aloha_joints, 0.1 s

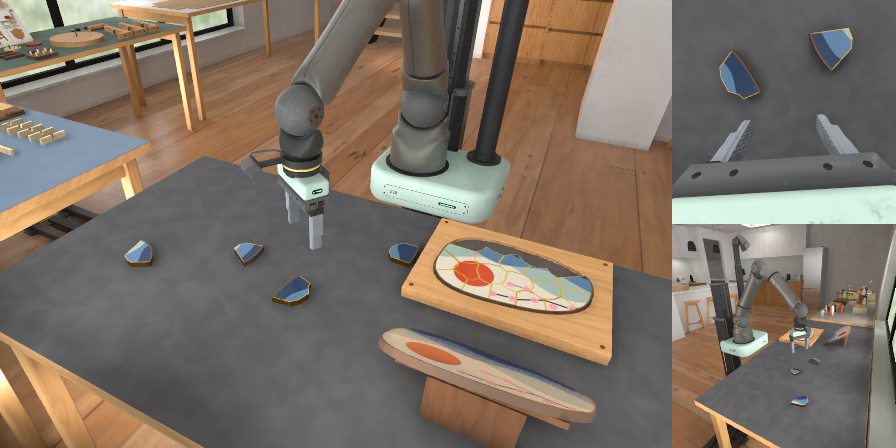R joints -5 25 -15 107 9 50 20, 522 -59 863, 0 1 -100, -56 -83 0, 82. Torso joints 412. Base. Camera 1115 303 1339, -74 -37 -56, -46 89 1
[-0.086, 0.435, -0.261, 1.864, 0.151, 0.867, 0.341, 0.75, 0.412, 0.000, 0.000, 0.000]

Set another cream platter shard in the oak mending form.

[-0.007, 0.514, -0.313, 1.759, 0.192, 0.903, 0.404, 0.77, 0.412, 0.000, 0.000, 0.000]
